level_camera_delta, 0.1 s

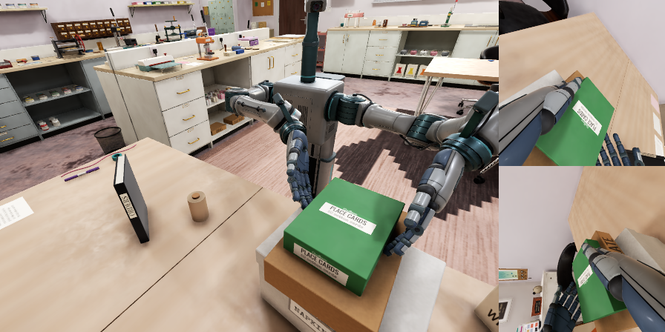R 143 256 387, 66 -20 -72, -52 57 -64, 24, tips 56 104 74, 27 140 92, 3 145 102, -19 135 99, -40 121 80. L 197 273 311, -90 30 32, 10 -58 81, 21, tips 55 -104 75, 27 -140 92, 5 -140 107, -16 -135 100, -40 -121 81. Camera 1459, -3 55 83, 100 6 0

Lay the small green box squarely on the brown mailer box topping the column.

R496499506499499499501i499500501m500503497r500500501l500500500 L505500496501501501499t500500500i499501501m499500500r499495495l500500500
